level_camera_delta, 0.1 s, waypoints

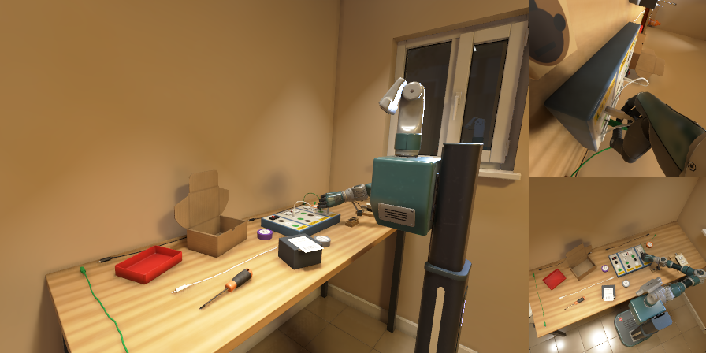R 304 382 1361, -60 43 68, -75 -2 -66, 0, tips 17 36 106, 18 57 109, 6 45 63, -10 44 56, -22 42 51. Base. Camera 453, 0 16 99, 100 -2 0

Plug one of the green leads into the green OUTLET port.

R502506499500500500499t504525482i506476481m500500500r500500500l500500500 B499500500
